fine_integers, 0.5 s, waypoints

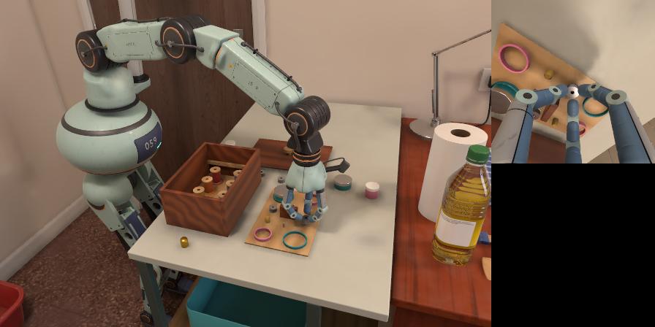R 645 -218 839, 1 0 -100, 5 -100 0, 18, tips 0 -17 146, 14 9 146, -15 8 146. Base. Camera 794 -931 1426, -33 79 -52, 94 34 -7
64543,-21810,83928,-31380,-710,-122,1758,0,-1707,14563,1431,850,14605,-1454,812,14588,0,0,0

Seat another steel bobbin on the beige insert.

64456,-21834,84358,-31378,-710,-113,0,0,-501,14166,187,149,13977,-149,102,13983,-20,1,0
